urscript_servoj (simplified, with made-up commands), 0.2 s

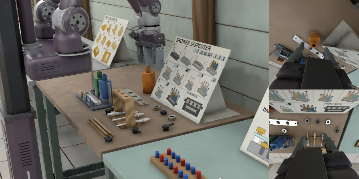R joints -11 16 32 105 0 27 -1, 398 -125 211, 1 0 -100, 21 -98 0, 62. L joints -4 38 25 84 0 33 30, 492 163 158, 0 0 -100, 44 -90 -1, 70. Torso joints 803. Base. Camera -317 -1711 615, 35 89 -28, 92 -38 -7
right: servoj([-0.1882, 0.2835, 0.5532, 1.8301, -0.0005, 0.4673, -0.0193])
right: rq_move(88)
left: servoj([-0.0627, 0.6686, 0.4367, 1.4654, -0.0080, 0.5719, 0.5218])
left: rq_move(66)
set_torso([0.803])
set_base([0.000, 0.000, 0.0000])

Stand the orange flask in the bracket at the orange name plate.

right: servoj([-0.1879, 0.2853, 0.5526, 1.8281, -0.0002, 0.4685, -0.0199])
left: servoj([-0.0629, 0.6682, 0.4381, 1.4645, -0.0111, 0.5706, 0.0800])
